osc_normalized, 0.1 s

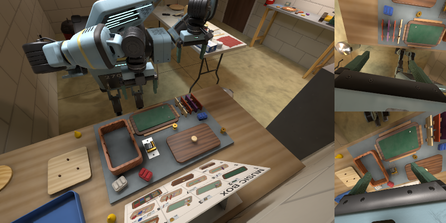R 460 57 257, 0 0 -100, 0 100 0, 110. L 335 329 302, 0 0 -100, 0 -100 0, 110. Base. Camera 926 1 681, -61 23 -76, 32 95 3

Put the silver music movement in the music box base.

[0.000, 0.000, 0.000, 0.000, 0.000, 0.000, -1.00, 0.000, 0.000, 0.000, 0.000, 0.000, 0.000, -1.00, 0.052, 0.083, 0.055]
